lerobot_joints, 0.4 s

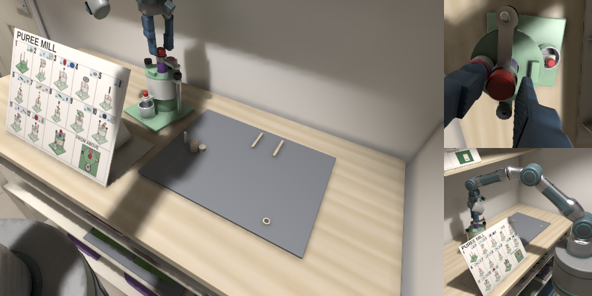R joints -22 45 65 0 69 -50, 668 254 217, 1 0 -100, -95 32 -1, 35. Torso joints 234. Base. Camera 113 -322 546, 64 36 -68, 54 -84 6
{"j1.pos": -21.7, "j2.pos": 44.9, "j3.pos": 65.4, "j4.pos": 0.0, "j5.pos": 69.0, "j6.pos": -49.6, "grip.pos": 39, "t1.pos": 234.2, "forward.pos": 0.0, "left.pos": 0.0, "turn_left.pos": 0.0}

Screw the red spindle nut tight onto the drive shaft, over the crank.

{"j1.pos": -20.6, "j2.pos": 44.6, "j3.pos": 65.9, "j4.pos": -0.4, "j5.pos": 69.0, "j6.pos": -105.5, "grip.pos": 39, "t1.pos": 234.2, "forward.pos": -0.1, "left.pos": 0.0, "turn_left.pos": 0.0}
